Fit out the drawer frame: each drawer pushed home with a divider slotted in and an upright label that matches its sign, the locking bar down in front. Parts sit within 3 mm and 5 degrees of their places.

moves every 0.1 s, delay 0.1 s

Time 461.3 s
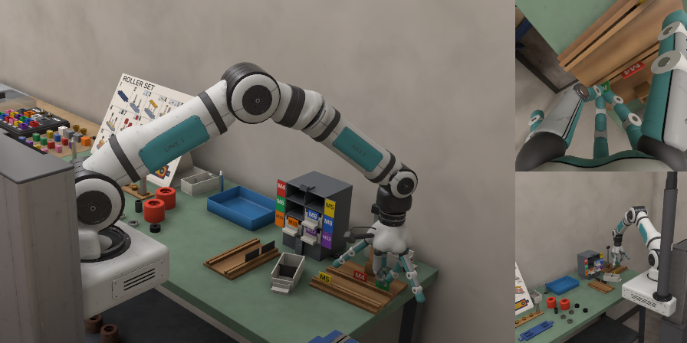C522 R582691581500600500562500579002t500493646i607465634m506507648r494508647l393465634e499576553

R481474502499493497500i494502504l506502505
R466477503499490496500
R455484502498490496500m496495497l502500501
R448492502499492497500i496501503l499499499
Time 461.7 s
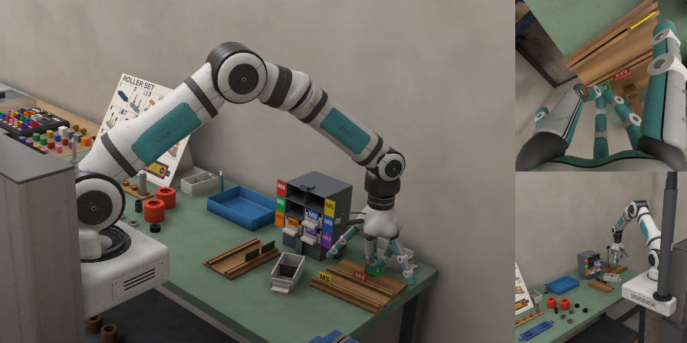C522 R571681581505600499552499585002t500493646i600468640m506507648r494508647l399467639e486560552

R446497502499493498500i494502503l499499499
R446498501499493498500i496501502
R446500501499493498500
R446502501499493498500i499500501r505494496
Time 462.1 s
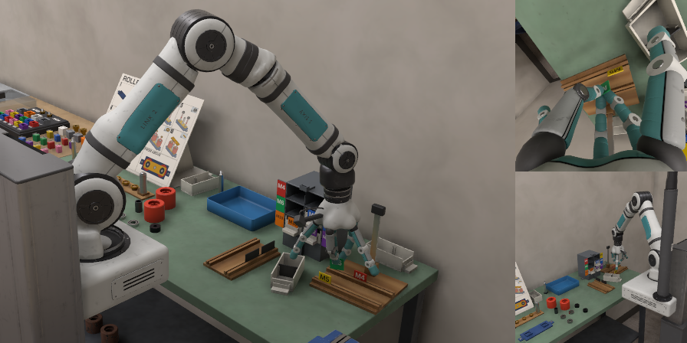C522 R551680581509600498544498590002t500493646i595469642m506508648r494508647l401467640e475550551

R449505501500494498500
R454508500500494498500
R464509500500495499500
R478506500500497499500
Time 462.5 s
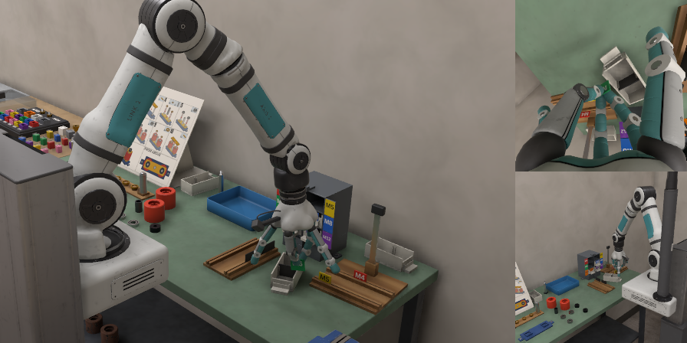C522 R529682581513599498534497594002t500493646i594469643m506508648r494508647l401467640e462543549

R489503499500498500500m497496497r506494495
R495501499
R497500499
R498500499500500500500i500500499m494494496
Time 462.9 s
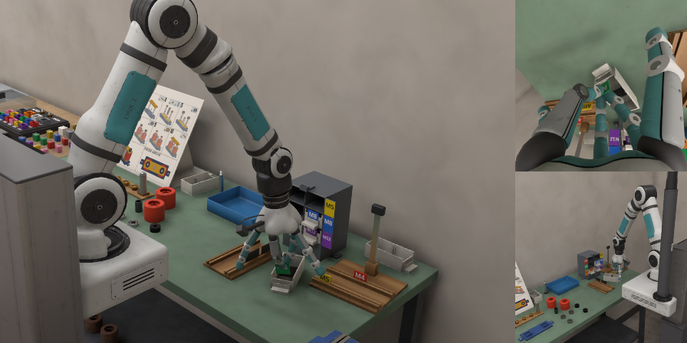C522 R522684581514599499531497595002t500493646i594469643m507508648r494508647l401467640e460542549

hold
hold
Rr504495497
R500499499
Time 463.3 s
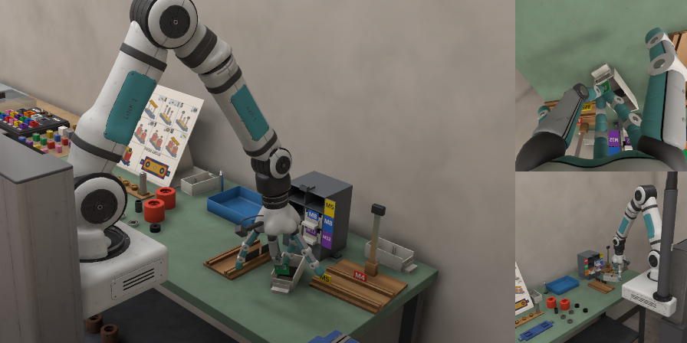C522 R522684581514599499531497595001t500493646i593470643m506507648r494508647l401467640e460542549

Ri500500501
Rm495494496
hold
R500500499t500508495i500500499m493491493r507492494l497499498
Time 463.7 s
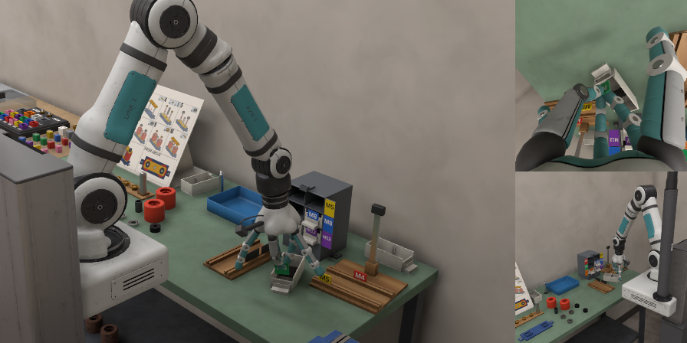C522 R522684581514599499531497595002t500493646i594469643m506507648r494508647l401467640e460542549

R500503498501499500500t500513491m490487490r509488491
R500504497502499500500t500514491i498501501r510488491l499500499
R500504497503499499500t500513492i497501502
R500506498m490487490l501501501
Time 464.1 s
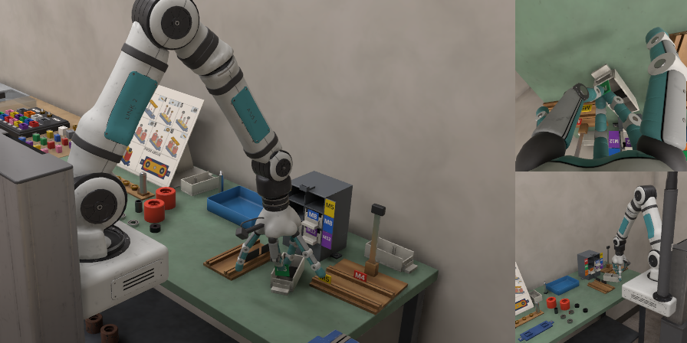C522 R522686581514599500530496595000t500494645i593470643m506507647r494507647l399467639e461542549

R500508499i497501501l504501502
R500508500
R501506502
R501503503l504501502
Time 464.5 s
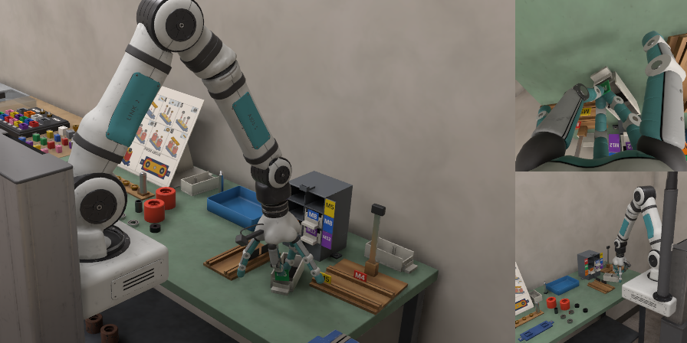C522 R522689581515599502530494595000t500494646i589471645m506507647r494507647l403468642e463543550

R500503501r509488491l505502502
R498502500
R497501500501500501500t500512492l504502502
R498501499501500503500
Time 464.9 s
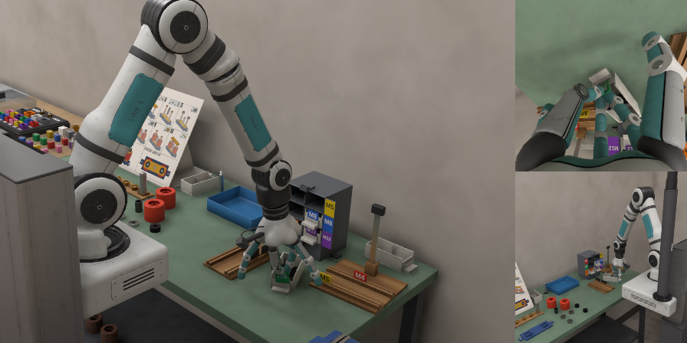C522 R523691582515599502530494595000t500494646i589471645m506507647r494507647l408470644e464544552

R501502498502500507500
R502503497503500509500
R503503497503500508500
R502502498502500505500
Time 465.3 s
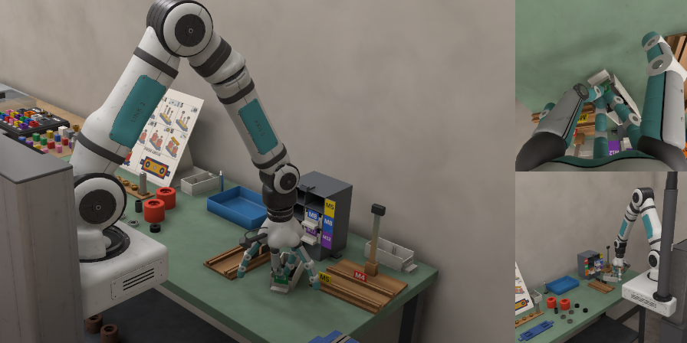C522 R522692581504600505530494595000t500494646i589471645m506507647r494507647l410471645e469547551

hold
R499500499
hold
hold
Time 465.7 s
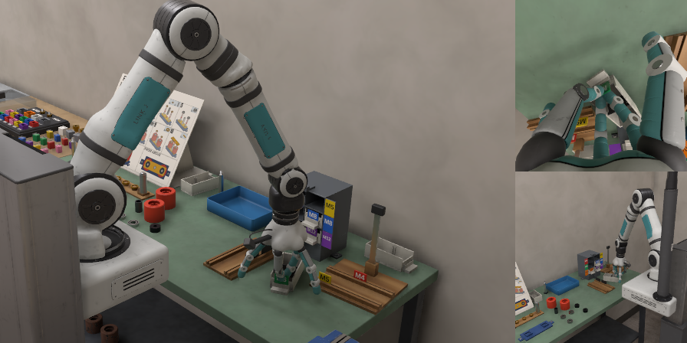C522 R523693581501600506530494595000t500494646i589471645m506507647r494507647l410471645e470547551

Rt500506496m495493495r505494495
R500499499t500501500m500499500r500499500
Rt500499500m500501500r500501500
Rm500501500r500501500
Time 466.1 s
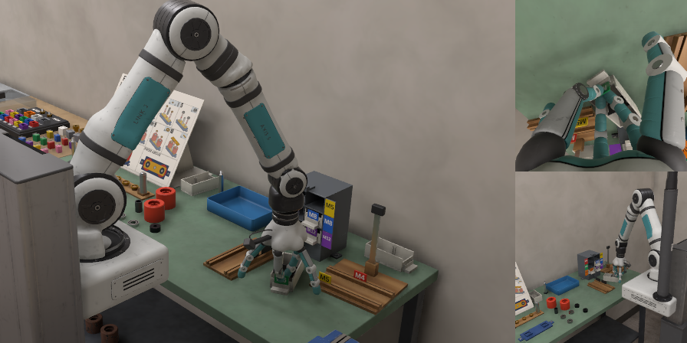C522 R523693581501600506530494595003t500492646i589471645m507508648r493508648l410471645e470547551

Rt500500499m500501499r500501499
Rt500499499i502499499m501501499r500501499l498499499
Rt500495499i503499499m503504499r498503499l497499499
Rt500494500i513496493m502503499l488496493
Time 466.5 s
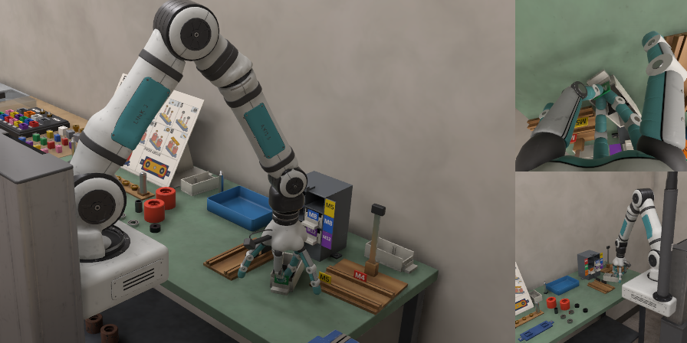C522 R523693581501600506530494595006t500491646i590471644m508509647r493509647l410471645e470547551

Rt500496501i516495490m501502500r499502500l487496492
Rt500498501i515495490l485495490
Ri510497492l488496491
Ri507498494m499500500l492497493
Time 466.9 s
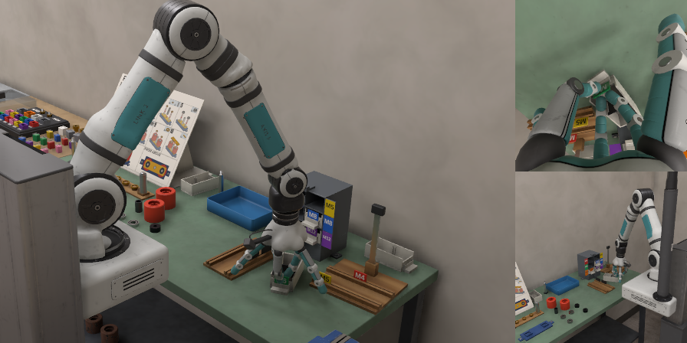C522 R523693581501600506530494595013t500486646i608465633m509512647r491512647l392465633e470547551

R499502500
R499506500498499501500l496499496
R500510501496499501500i502499499l498499498
R500510502496499500500
